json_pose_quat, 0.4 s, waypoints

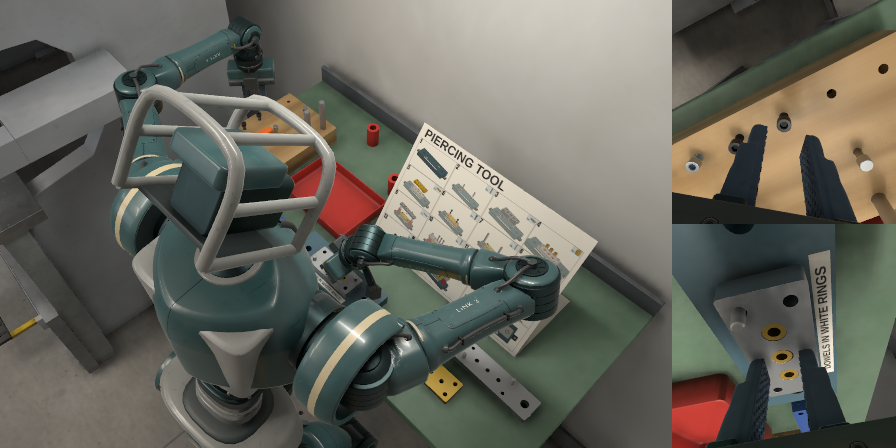R 294 42 57, 5 47 -88, -99 11 0, 24. L 513 502 112, 1 0 -100, 69 -72 1, 27. Base. Camera -225 -448 1160, 44 41 -80, 66 -75 -2
{"right": {"position": [0.294, 0.042, 0.057], "rotation": [0.181, -0.647, 0.723, 0.161], "gripper": 0.024}, "left": {"position": [0.513, 0.502, 0.112], "rotation": [0.001, 0.928, 0.371, 0.004], "gripper": 0.027}, "base": [0.000, 0.000, 0.000]}

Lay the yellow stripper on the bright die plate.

{"right": {"position": [0.299, 0.007, 0.086], "rotation": [0.140, -0.655, 0.732, 0.123]}, "left": {"position": [0.513, 0.502, 0.078]}}
